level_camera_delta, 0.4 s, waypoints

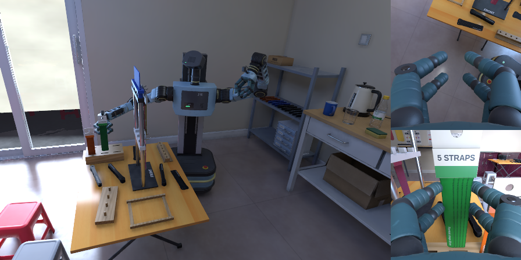R -533 627 1334, 33 -3 -94, -94 -1 -33, 35, tips 18 -25 130, 19 26 131, -19 26 131, -19 -25 130. L 279 330 1298, -41 84 -36, -66 0 75, 22, tips 19 19 131, 19 -19 131, -19 -20 131, -19 19 130. Base. Camera 1303, 3 40 91, 100 -6 0

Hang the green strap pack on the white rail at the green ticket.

R664502498501507500485t500524491i500463483m500463483r500535483 L500500500500500500501t500500500i500499500m500500500r500500500 B500500500
